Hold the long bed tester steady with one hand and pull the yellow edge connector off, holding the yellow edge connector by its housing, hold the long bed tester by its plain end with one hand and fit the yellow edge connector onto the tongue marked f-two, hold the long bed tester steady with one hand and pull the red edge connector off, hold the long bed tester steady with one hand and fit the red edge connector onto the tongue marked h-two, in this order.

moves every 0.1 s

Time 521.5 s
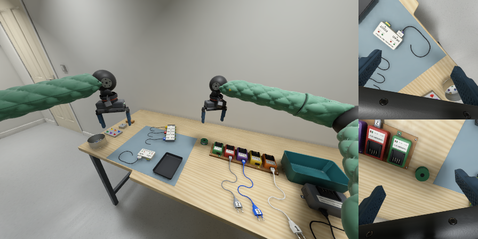C529 R550591409500600500402500481110e654551338 L423581380500600500402500481110e331542295

R499498499 L499499499
R498498500500501500500 L500499499
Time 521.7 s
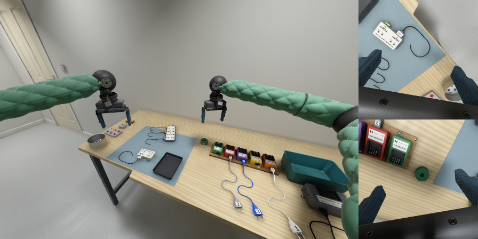C529 R550591409500600500402500481110e654551338 L423581380499600500402499481110e331542295

R496498501500502500500 L502499500501500500500
R490500506500507500500 L507500505503501500500
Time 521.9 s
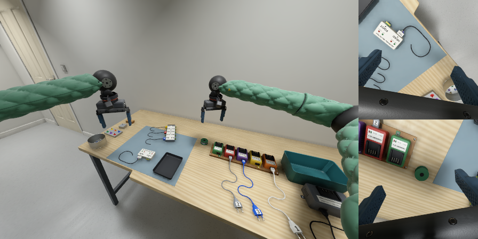C529 R549591410500600500402500482110e653551338 L423581380499600500402500481110e331542295

R481502514500513500500 L513502511505502500500
R469506525500520500500 L521508518508502500500
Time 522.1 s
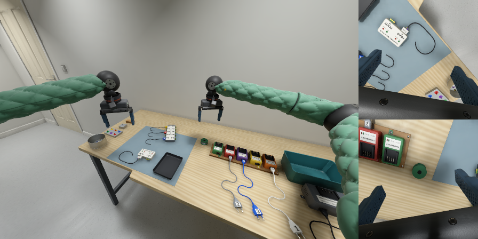C529 R544592414500600500400500495110e649551342 L427582384499600505402500482110e332542298

R458511534500525500500 L528515523510502500500
R450517540500529500500 L534522528511503500500e522510528
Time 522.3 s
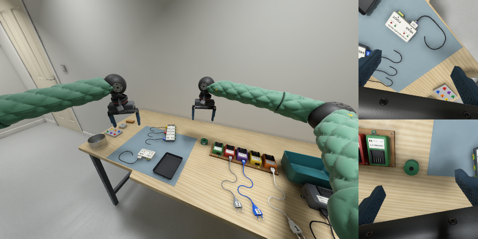C529 R535595422500600499401500515110e641551349 L434586390499599512401501484110e335543302

R447522542501530501460e442508539 L536528530512503500476
R446524543501530501460e438510537 L538530530512503500500
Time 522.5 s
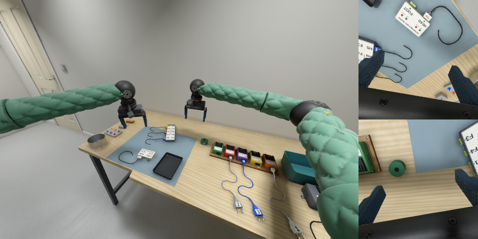C529 R524601431499600499407499536099e630553356 L442593396500598520401502487091e340545307

R447525543501529501460e434511535 L539531529512503501500
R445527543501530501460 L540534530512503501500
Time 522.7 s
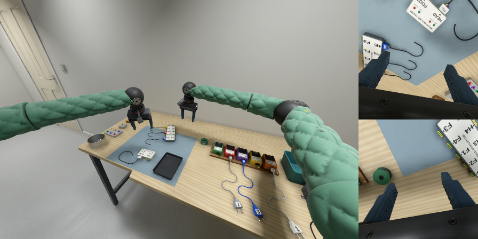C529 R512607441499600499417499556059e618554363 L450600403499596528401502489086e346548313

R444526545501531501464 L540533531513503501500
R446526544501530500500 L538533531512503501500
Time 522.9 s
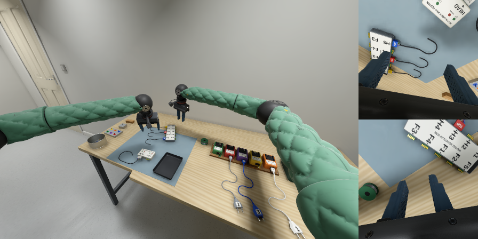C529 R503611448498600499428499569034e603557368 L456606408499594535400502491086e352552319

R446526543501529500500 L538532530512504501500
R448525542501529501500e448512512 L538531529512503501500e533523525
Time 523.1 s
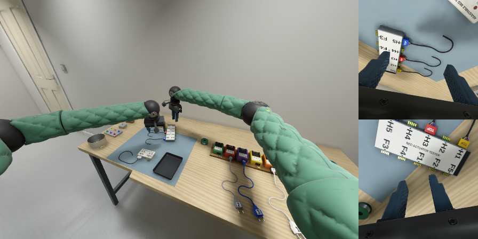C529 R489618459498600499449500586034e588559372 L467614416499590544400502494086e358556324

R449525541501530501500e408518511 L538532528512503501500e534522525
R452524539499528500500 L534530528512503501500e533524521
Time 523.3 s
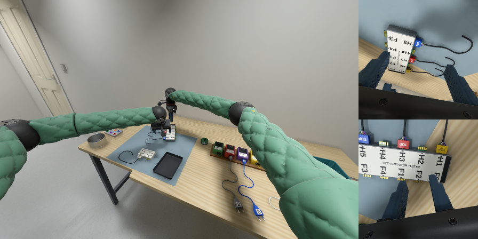C529 R483622466497600500464499593034e574561375 L472619420499587549400502495086e365559329

R453526532499526500500 L528529524511503501500e529524517
R473522523501522500500 L519526516509502501500
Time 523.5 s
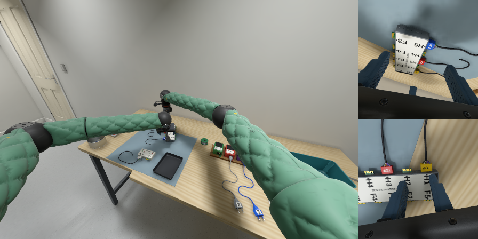C529 R471630475497600498487501599034e555565375 L480628427500582557400501498086e371564332

R483516512502516500500 L513520510507501501500
R495508505502509500500 L507512503505501500500
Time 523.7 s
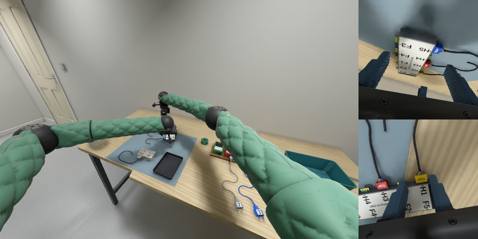C529 R469632477497600499496501600034e547567374 L482631428500580560400500499086e374567333

R499503500501504500500 L504506500
R500500499
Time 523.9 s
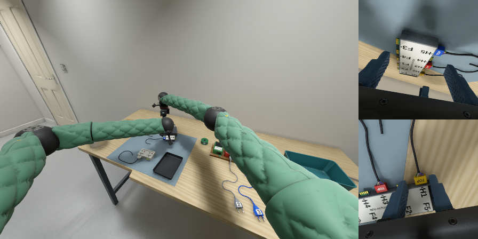C529 R468633477497600499499500600034e545567374 L483632429500579562400501499086e374569333

L500500500
hold
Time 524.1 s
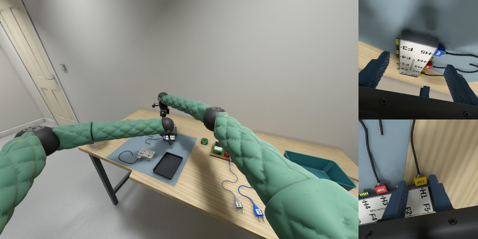C529 R468634478497600500499500600034e544567374 L482633429500579562400501499086e374569333

hold
hold
hold
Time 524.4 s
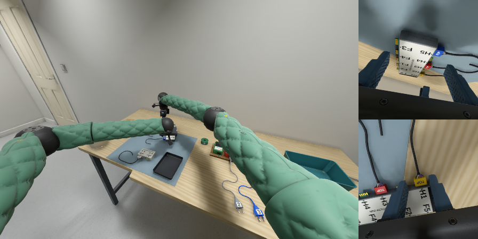C529 R468634478497600500499500600034e544567374 L482633429500579562400501499086e374569333

R501498497 L501498498
L502497498
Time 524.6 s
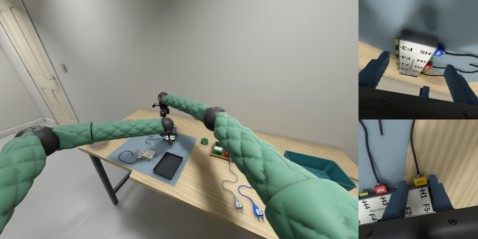C529 R468634478497600500499500600034e544567374 L483633429500579562400501499086e374569333

R501498498
L501498498
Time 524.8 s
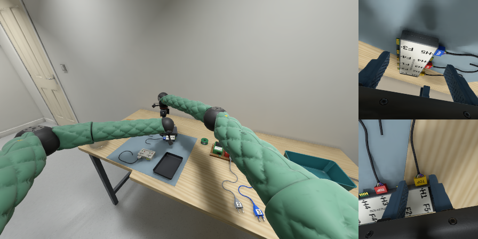C529 R468634478497600500499500600034e544567374 L483632429500579562400501499086e374569333

hold
hold
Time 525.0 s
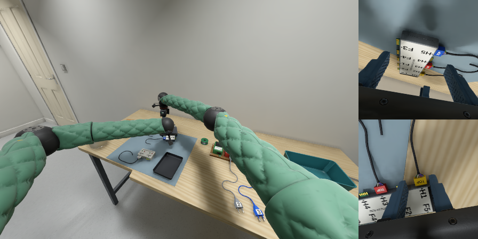C529 R468634478497600500499500600034e544567374 L483632429500579562400501499086e374569333

L501500500500500501500
L501503501
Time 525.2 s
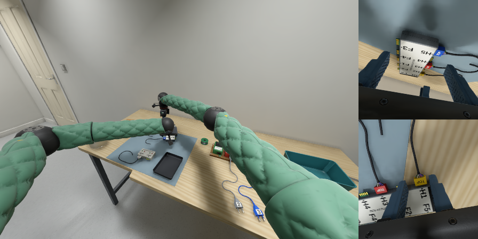C529 R468634478497600500499500600034e544567374 L483633429500579562400501499086e375569334

R502499498 L502509501499499501500
R502500498 L502516501e510511504
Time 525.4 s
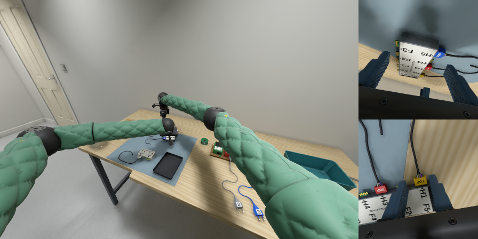C529 R468634478497600500499500600034e544567374 L483635429499579561400500499086e375570334

R503503498 L502520501e509513503
R503506497 L501521500e508516502
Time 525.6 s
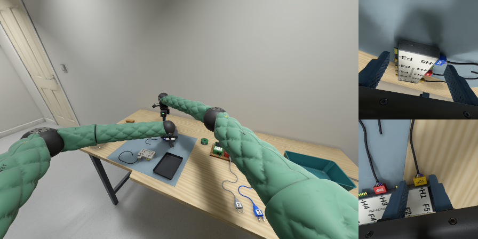C529 R468635478497600500499500600034e544568374 L483640430499579561400499499086e377572334

R504510497500500501500 L501517500e507513502
R504512497 L500512501e507512502
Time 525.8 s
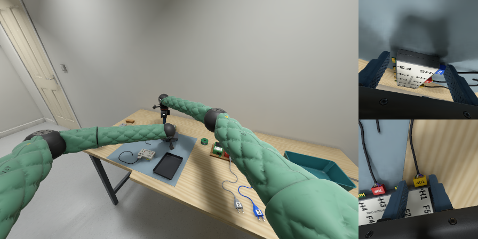C529 R469637478496600500499500600034e546569374 L484644430499579561400499499086e377574334

R503514498 L500505501500500501500
R501513498500500500500 L500501499500500501460
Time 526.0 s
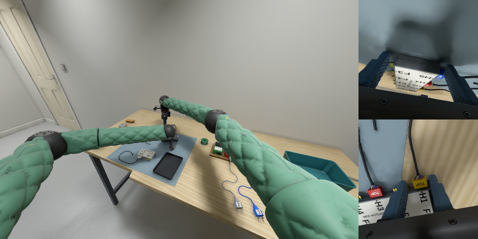C529 R470641478496600500499500600034e546571374 L483646430498579561400499499086e378575334

R501512497 L500498499500500500460
R501511497 L500499499500500500460
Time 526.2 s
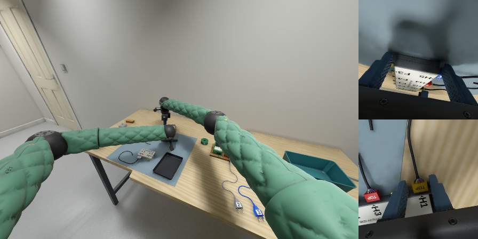C529 R470644477496600499499501600034e545573373 L483646430498579561400499499070e378575335

R502508498 L500499499500500500460
R502504498 L501499499500500500490
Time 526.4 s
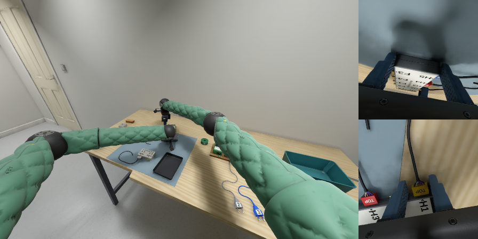C529 R470646478496600499499501600034e545574373 L483646430498579561400499499070e378575335

L501500499500500500490
R501498498500500500466 L501501499499500500490
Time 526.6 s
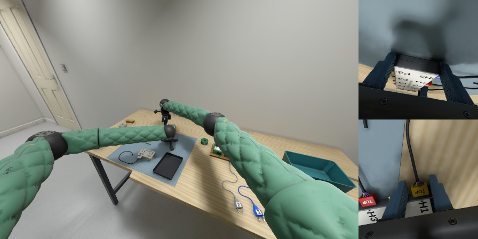C529 R470647478496600499499501600034e545574373 L483646430498579561400499499070e378575335

L500503499
R501498498 L500505499
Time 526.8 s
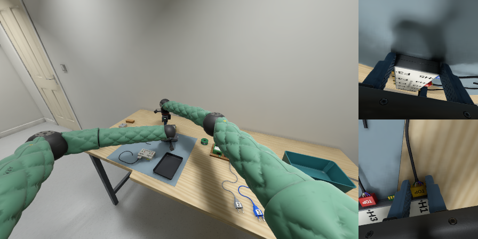C529 R470647478496600499499501600023e544574373 L484646431498579561400499498070e378576335

hold
hold
